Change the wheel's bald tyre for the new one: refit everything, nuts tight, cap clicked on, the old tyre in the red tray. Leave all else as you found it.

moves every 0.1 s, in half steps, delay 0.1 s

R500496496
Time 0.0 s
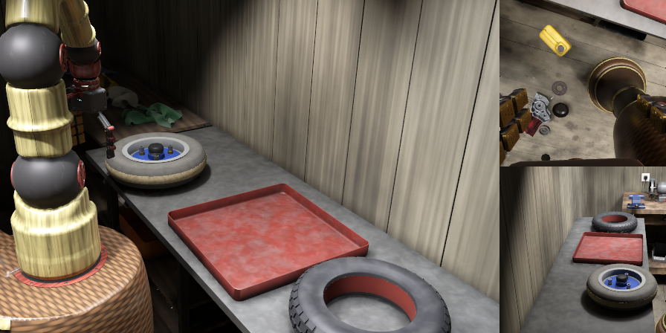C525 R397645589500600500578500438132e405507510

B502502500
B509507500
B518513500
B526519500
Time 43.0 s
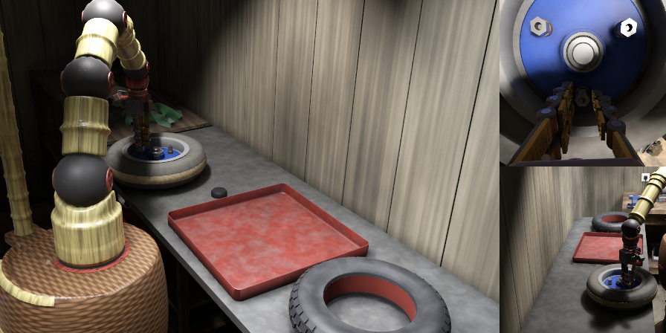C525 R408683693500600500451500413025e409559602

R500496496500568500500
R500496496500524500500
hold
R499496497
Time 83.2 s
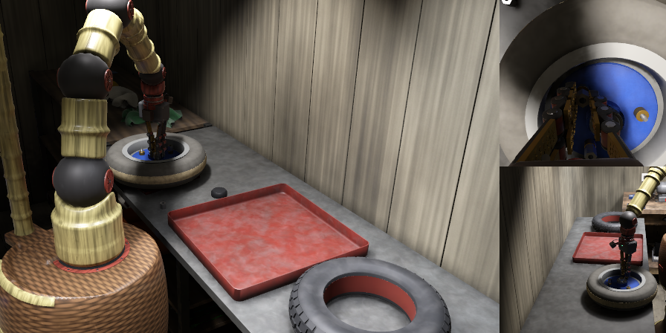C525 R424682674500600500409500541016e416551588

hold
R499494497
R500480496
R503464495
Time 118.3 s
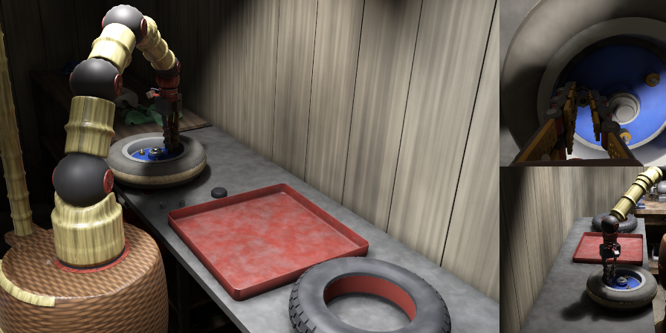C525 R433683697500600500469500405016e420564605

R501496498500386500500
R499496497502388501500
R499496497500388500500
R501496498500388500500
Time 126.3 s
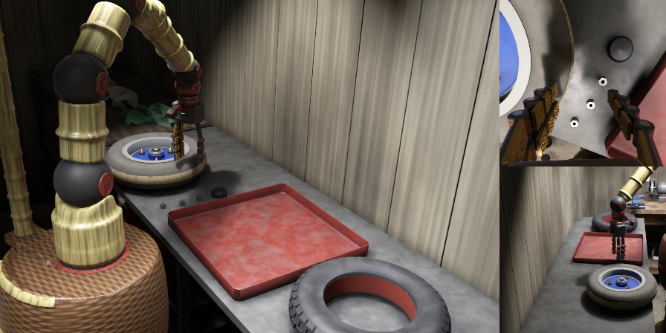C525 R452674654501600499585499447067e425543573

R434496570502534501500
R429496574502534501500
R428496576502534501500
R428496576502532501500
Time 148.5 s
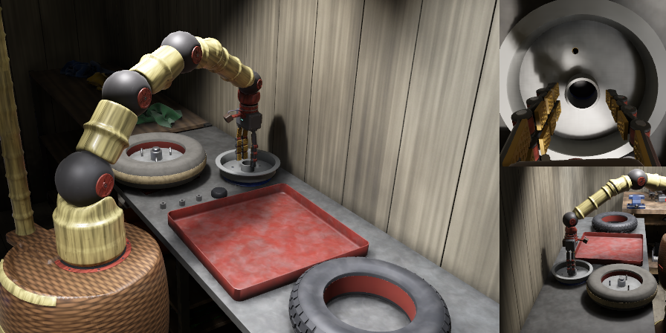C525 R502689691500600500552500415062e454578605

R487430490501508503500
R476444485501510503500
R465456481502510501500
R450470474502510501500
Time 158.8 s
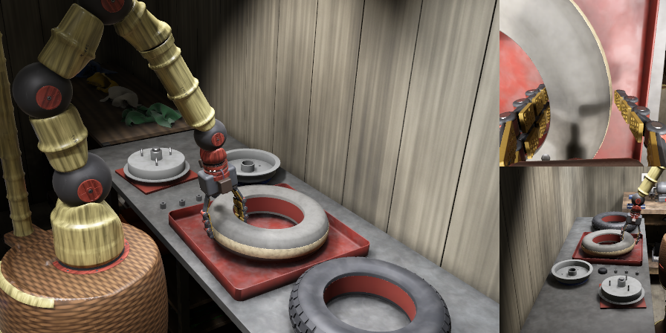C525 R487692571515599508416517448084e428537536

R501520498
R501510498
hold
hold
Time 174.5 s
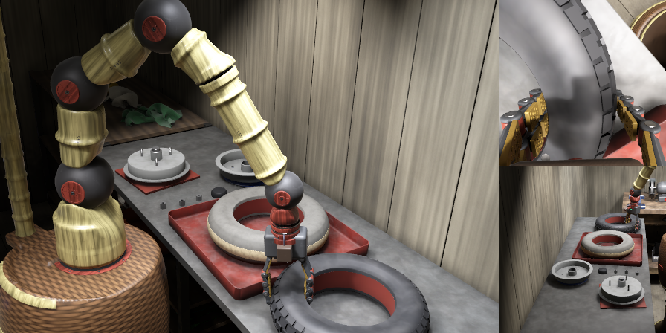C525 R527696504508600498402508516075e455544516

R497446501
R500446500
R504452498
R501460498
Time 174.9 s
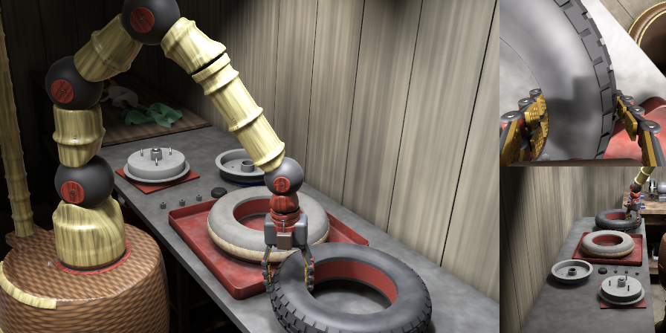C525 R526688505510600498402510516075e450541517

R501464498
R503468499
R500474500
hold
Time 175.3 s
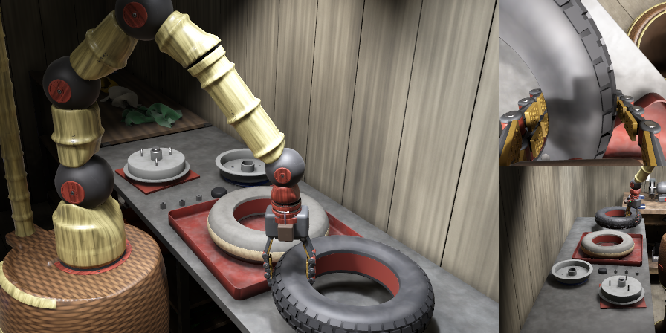C525 R527684504509600498402510516075e447539518

hold
hold
R500486500496500476500
R500484500496500472500
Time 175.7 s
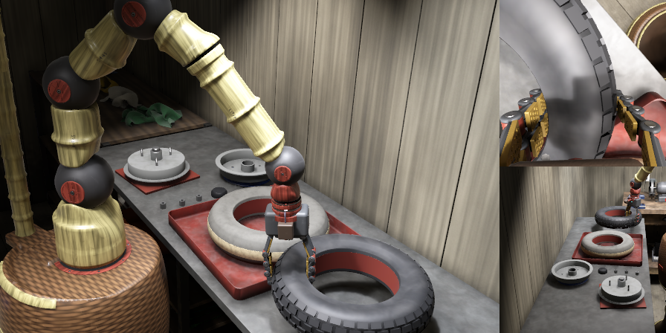C525 R527684504511599498402511516075e447539518

R497470501497500475500
R497456498496500479500
R501444498
R500436500
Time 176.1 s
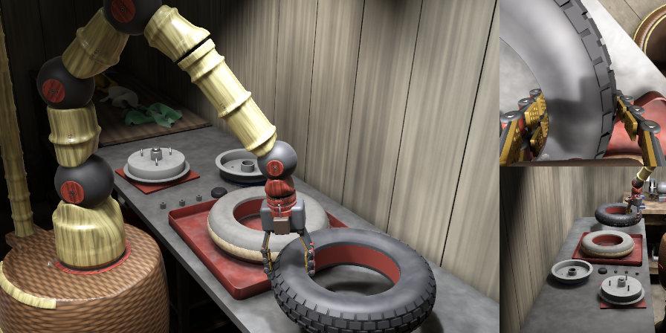C525 R526679505515599497403515516075e441537519

R499430502499494483500
R495428504497492482500
R488438512497492482500
R479452523497494482500
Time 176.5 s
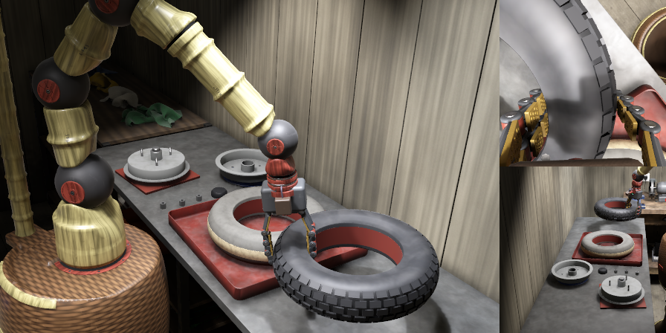C525 R526667506516599498402516511075e433533520

R473466537499490483500
R466478548499488483500
R458486558500486484500
R451488566500484484500
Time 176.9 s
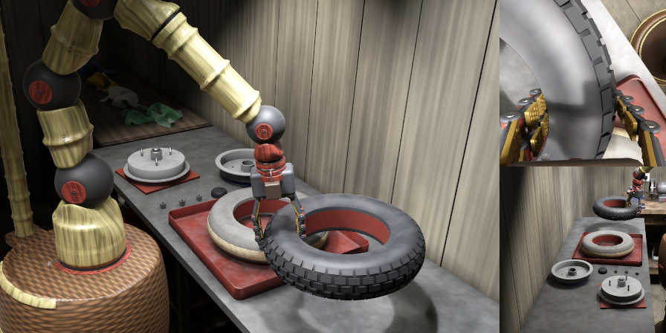C525 R518664516516599499401516502075e424531523

R449486569500482484500
R445486572500480484500
R445486574500478484500
R445486574503478483500
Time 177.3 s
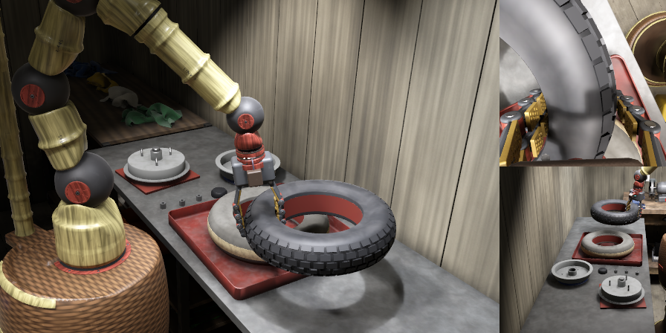C525 R507664532516599499402516485075e414530525

R445486574505478484500
R446486573505478484500
R446488573505478484500
R445488574507478485500
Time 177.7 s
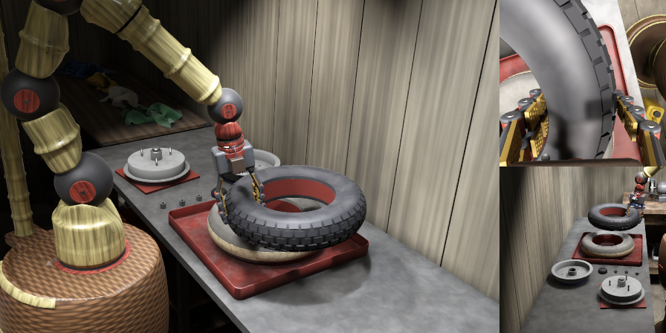C525 R496664548516599502407515467075e406530523

R445486574507476485500
R445486574508474486500
R445486574509476485500
R444488573511476486500
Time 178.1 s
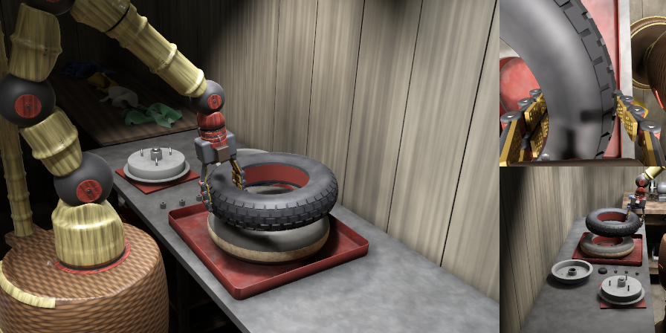C525 R484664564515599503415515449075e402530521

R446486573511476486500
R446486573512474488500
R446486573512476488500
R445488574512474488500
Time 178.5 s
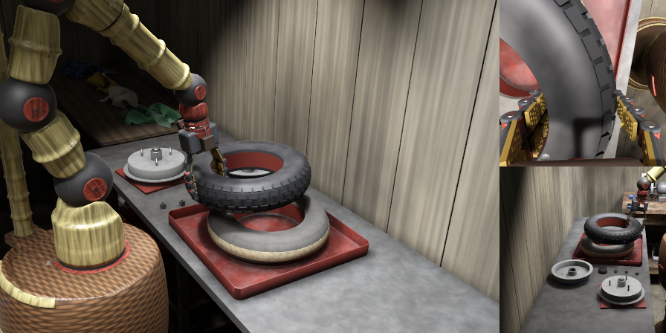C525 R472664580514599506427514433075e403530519

R446486573513474489500
R446486573515476490500
R448486574515478490500
R448486574515476490500
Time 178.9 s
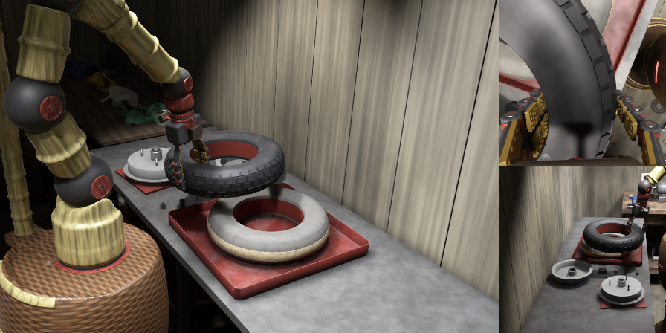C525 R460665596512599507442513419075e407530522

R448486574516474493500
R448486574517476492500
R449484572517480492500
R446484573518480494500
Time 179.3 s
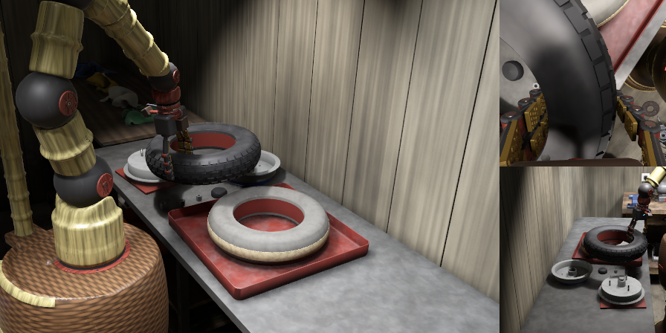C525 R449665612511599508459512409075e411530530

R446486573518478497500
R448486574518478494500
R448484574518482494500
R448484574519482495500
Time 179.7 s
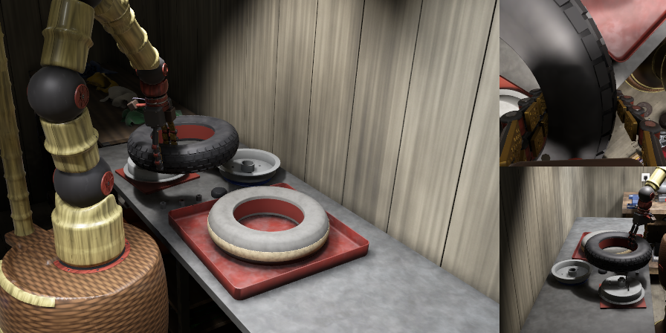C525 R437665628509599508476510404075e412531541

R449484572520482498500
R449484572520484498500
R454484568520486498500
R458486561520488498500
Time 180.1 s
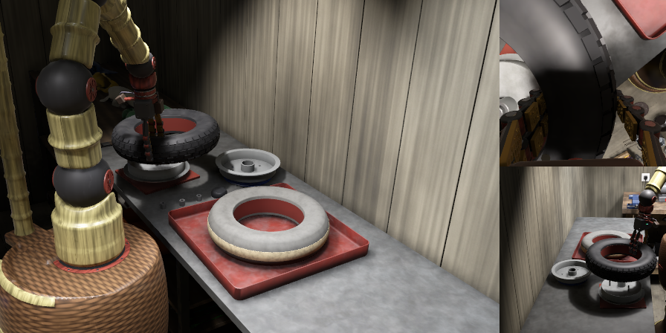C525 R426665643507599509489510401075e412533552

R464492551522490499500
R473502540520494498500
R482512526519498500500
R489520519
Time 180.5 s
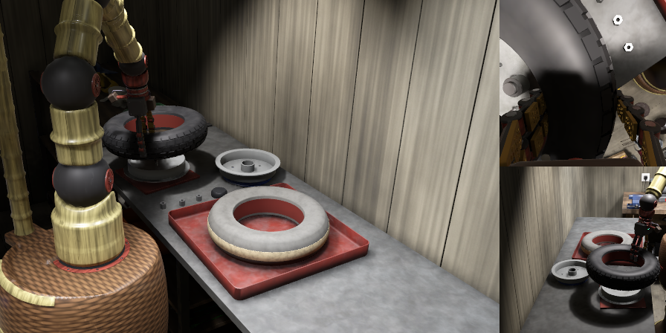C525 R419668652507599510495510401075e411536560

R495518511
R500510504
R500506500
R501502498
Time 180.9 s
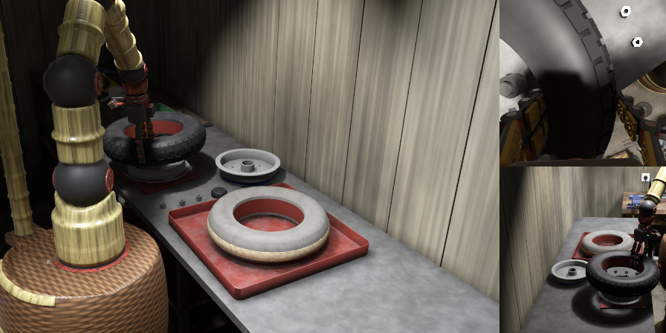C525 R419674654506599510495511401075e411538564

R500496496
hold
R502486501
hold
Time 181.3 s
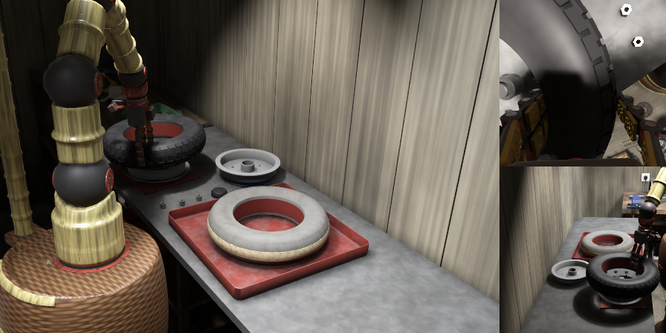C525 R419676654506599510495511401075e411539565

R501486498524500503500
R501484498527500505500
hold
R503484499515502498500
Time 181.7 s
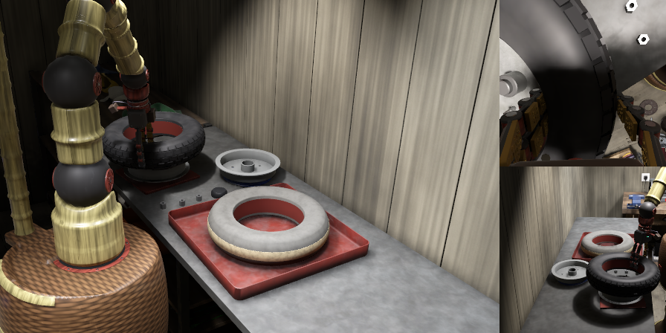C525 R419676654503599515494515401075e411538563

R502490501513500501500
R501492503513498501500
R503488502514500499500
R503488499513502498500
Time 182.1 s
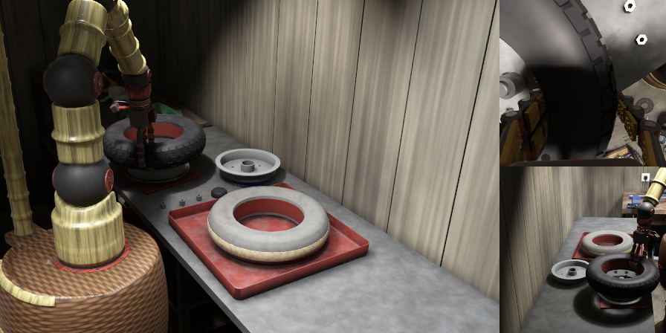C525 R419677654503599510494511401075e412539566

R501488498513500501500
R503490499
R503488502516500500500
R501488498
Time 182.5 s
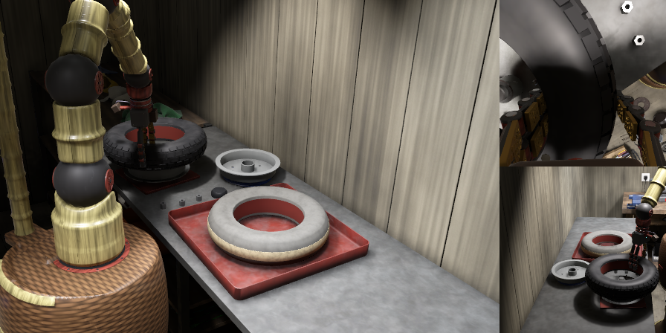C525 R419677654502600508494508401075e412540568

R501488498513498501500
R503490499514502499500
hold
R500486500519500500500
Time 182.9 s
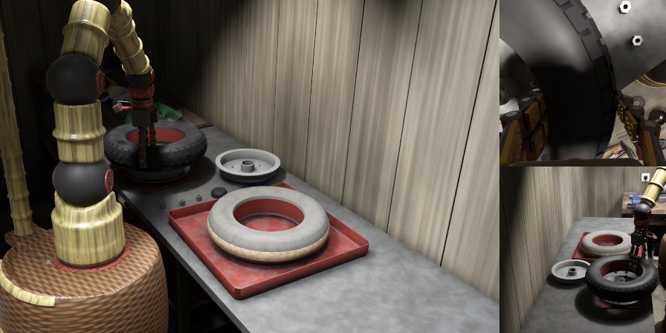C525 R420678654501600505493505400075e413540570

hold
hold
hold
hold
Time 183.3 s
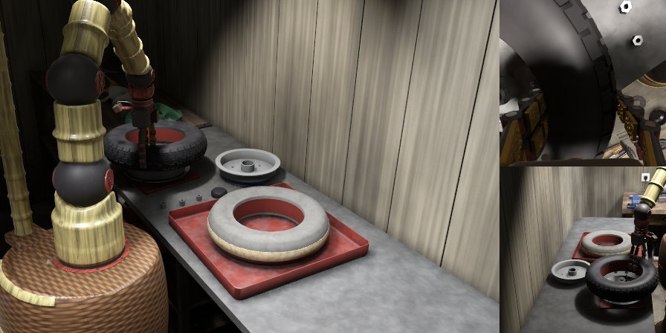C525 R420678654501600505493505400075e413540569

hold
R501486503
hold
hold
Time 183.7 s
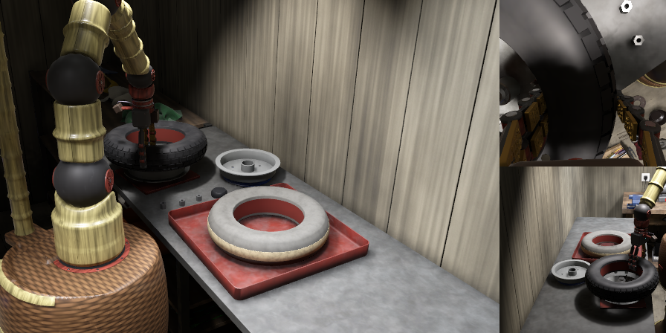C525 R420678655501600505494505400075e413541570

hold
hold
R501486498
R501492498
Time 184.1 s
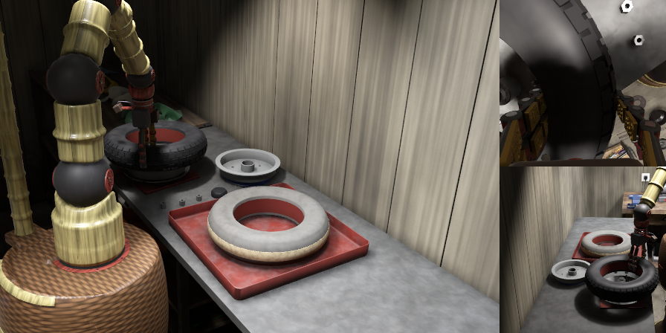C525 R420678655500600505494505400075e413541570

R501496498516500500500
R501498498
R502496501517500499500
R502496501
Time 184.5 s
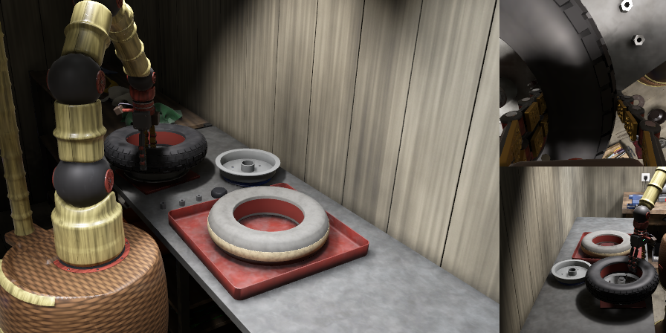C525 R420681655500600504494504400075e413542572

R500494500
R498496499
R500496500
R500496500
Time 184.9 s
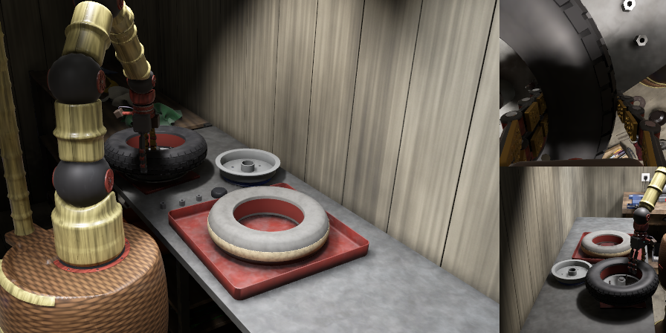C525 R420683655500600504494504400075e413543573

R500496500
R501496498520500498500
R501496498
R499498497519500500500
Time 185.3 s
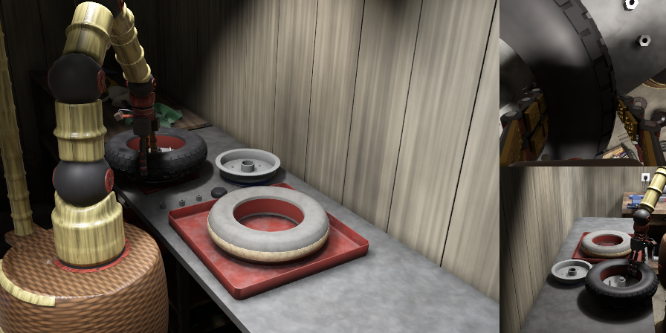C525 R420685655500600506494506400075e413543574

R501500498519500500500
R501504498519500500500
R500484500
hold
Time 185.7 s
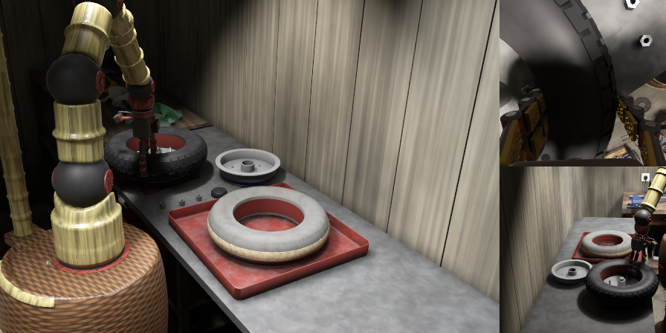C525 R420686654500600507494507400075e413543573

hold
R500486500
hold
hold
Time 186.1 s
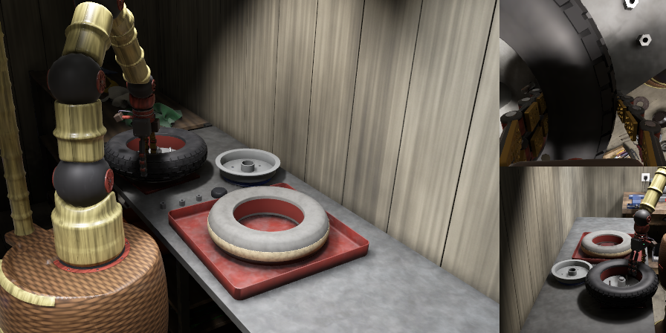C525 R420686654500600507494507400076e413543573

R501486503
R501488503517500499500
R501492503
R501496503518500497500
R501502503
R501506503520500498500
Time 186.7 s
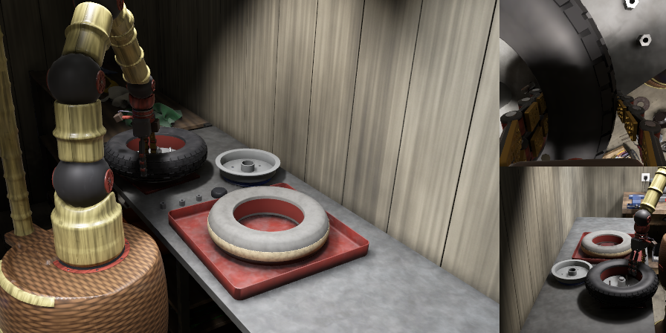C525 R420686654501600508494508400076e413543573

R500486500517500499500
R501486503
hold
hold
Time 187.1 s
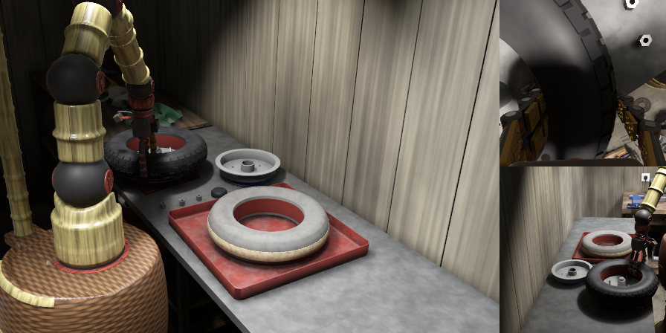C525 R420686654501600507494507400076e413543573

hold
hold
R501486503517500499500
R501484503515500498500
hold
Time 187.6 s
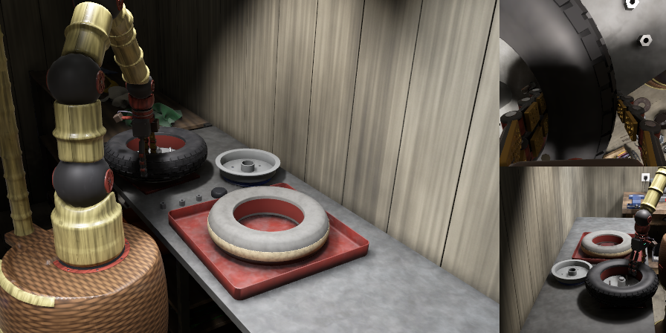C525 R420686654501600507494507400076e413543573

R502490501
R500496500
R500500500520500498500
R502504501
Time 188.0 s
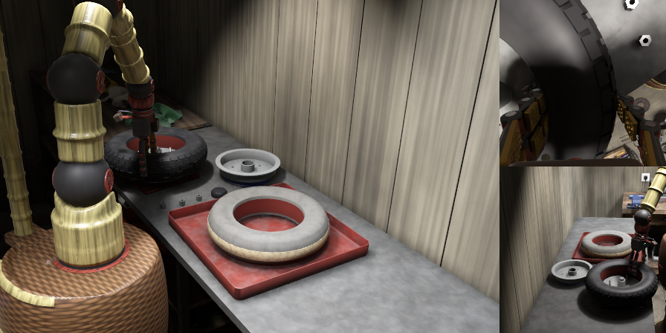C525 R420686654501600508494508401076e413543573

R501508503517500499500
R500484500
hold
hold
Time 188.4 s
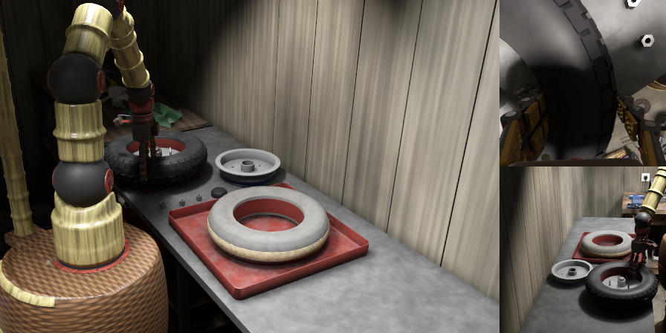C525 R420687654501600507494507400076e413543573

hold
hold
hold
R501486503
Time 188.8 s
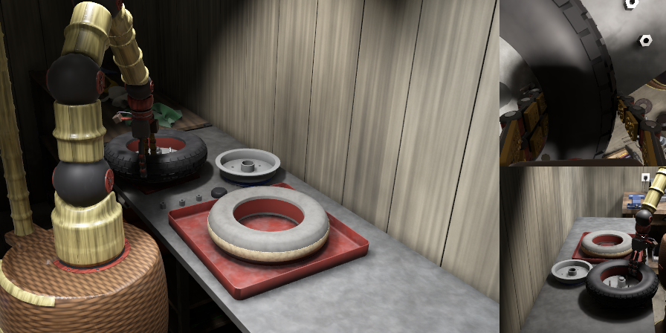C525 R420686654501600508494508401076e413543572

R500488500
R498492499520500498500
R499494497522500499500
R499494497
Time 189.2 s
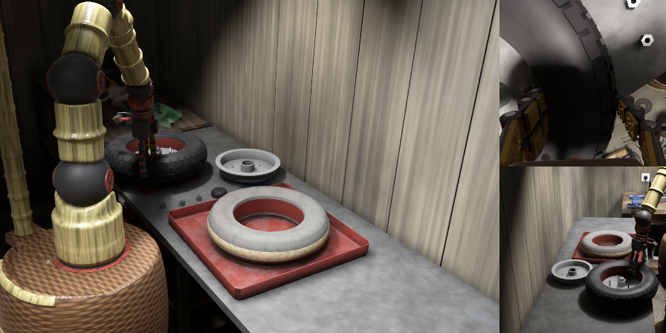C525 R419687654502600509494509401076e413543572

R501496498521498501500
R501498498522500499500
R501498498521500501500
R501496498521500501500
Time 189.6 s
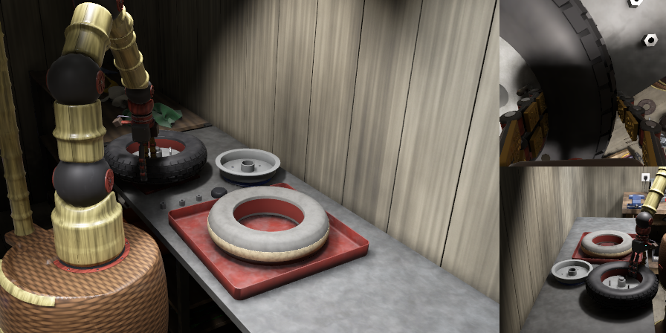C525 R420689654501599512494512401076e413544573

R501496498
R501494498520500498500
R499494497
R499494497
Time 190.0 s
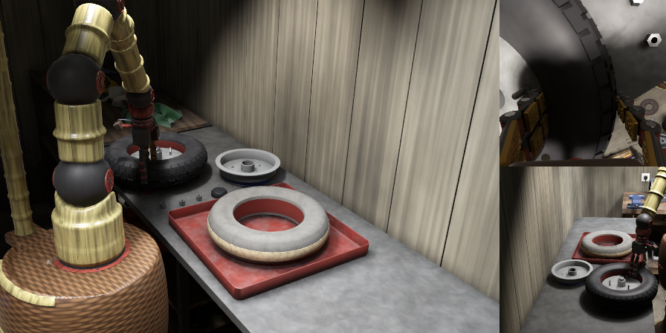C525 R420692654501599513494513401077e413544573

R499494497
R499496497
R501498498
hold
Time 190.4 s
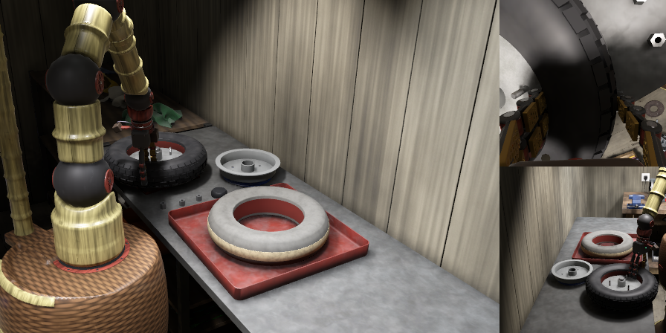C525 R420692654501599517494517402077e413544573

R499486497517500499500
hold
hold
hold
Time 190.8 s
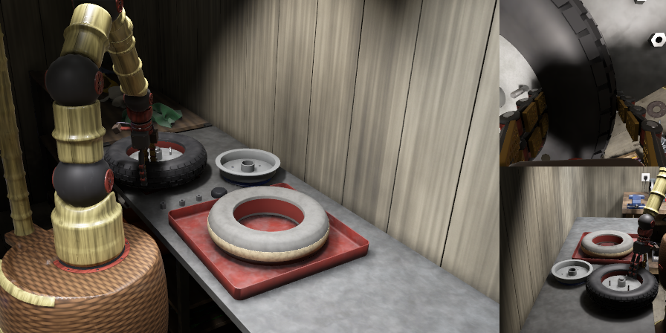C525 R419692654501598518494519402078e413544572

R501486498
hold
R500496500497500501517
R500496500
hold
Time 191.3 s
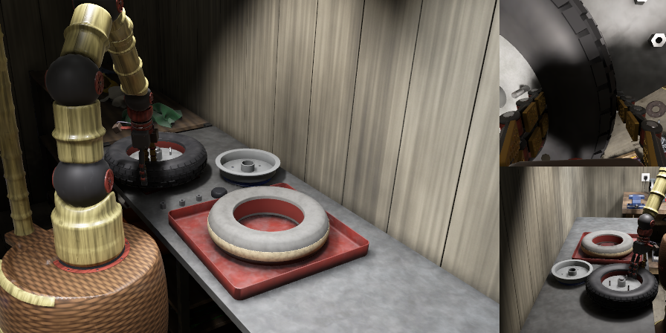C525 R420692654501599515494515401077e413544573

hold
hold
hold
hold
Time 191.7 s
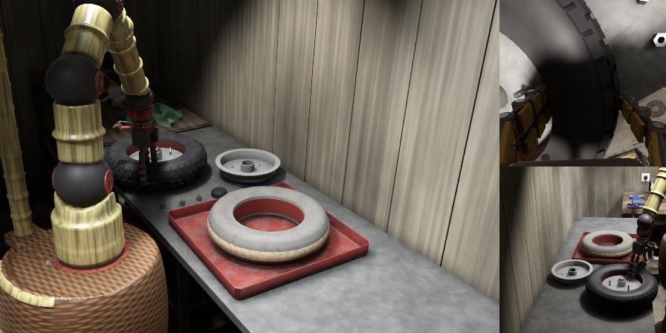C525 R420692655501598518494518402093e413544573

hold
hold
hold
hold
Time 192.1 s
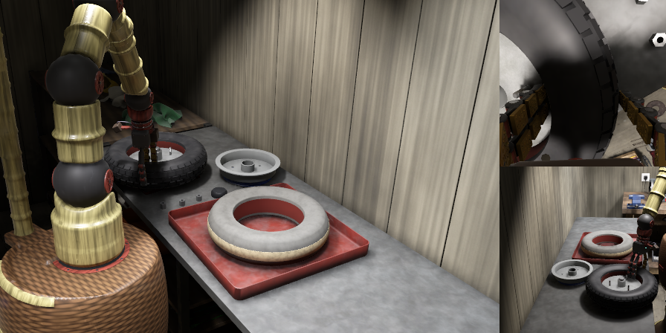C525 R420692654501598517494517402096e413544573

R500498496
hold
R501498491
hold
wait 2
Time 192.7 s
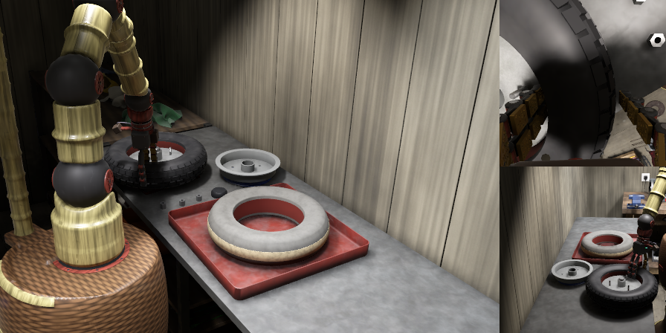C525 R420692653501599517494517402096e413544572

R499478497
R502458497500500500467
R504438498
R508430498500498500500
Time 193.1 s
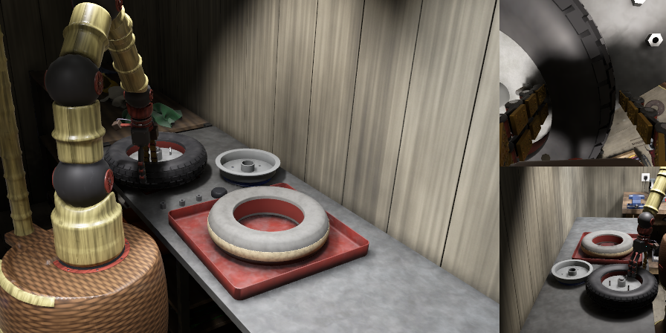C525 R420687653501599517494517402096e413541568

R519434507498494499500
R532450513497492501500
R548468522497492501500
R562480528497490501500
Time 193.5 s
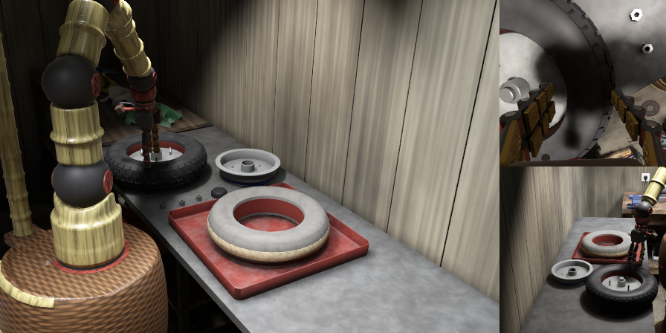C525 R425675655500599516499516401068e415539565

R579490536496486500500
R591494539496482500500
R597496540494480499500
R598496543495480497500
